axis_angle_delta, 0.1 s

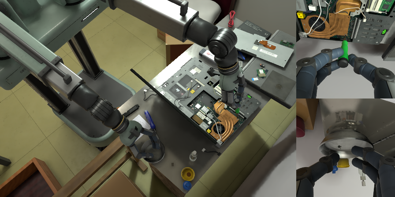R 681 -124 36, 70 10 -71, -15 99 -1, 20, tips 0 -19 146, 12 18 147, -12 18 147. L 833 170 137, 43 0 -90, 7 100 3, 7, tips 0 11 145, 12 -11 146, -12 -13 146. Camera 864 -259 828, -36 32 -87, 78 62 -10

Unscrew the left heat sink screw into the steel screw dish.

right position: 0.0 0.0 0.0; thumb: 0.0 0.0 0.0; index: 0.0 0.0 0.0; middle: 0.0 0.0 0.0
left position: 0.3 0.0 -0.1; gripper: 0.0; thumb: 0.0 -1.5 -0.7; index: 0.0 1.1 -0.4; middle: 0.0 1.4 -0.5
